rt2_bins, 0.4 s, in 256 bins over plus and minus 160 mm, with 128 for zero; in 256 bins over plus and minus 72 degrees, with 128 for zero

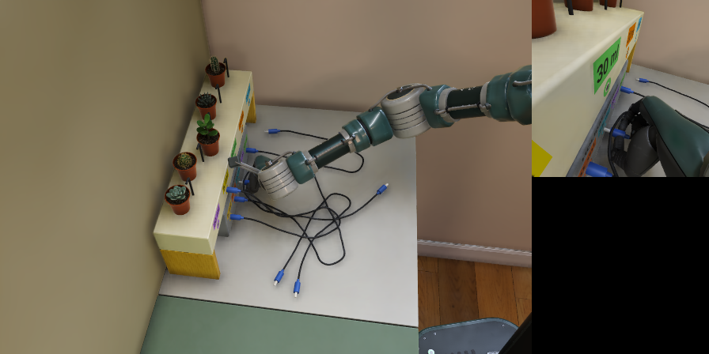R 618 -424 30, 42 -13 -90, -33 -95 -2, 2, tips 18 34 106, 19 56 108, 6 45 63, -10 42 56, -22 42 51. Base. Camera 633 421 1134, -4 -61 -79, -99 14 -5

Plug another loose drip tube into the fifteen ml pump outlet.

0 132 126 128 128 128 128 255 128 128 128 128 128 128 128 128 128 128 128 128 128 128 128 128 128 128
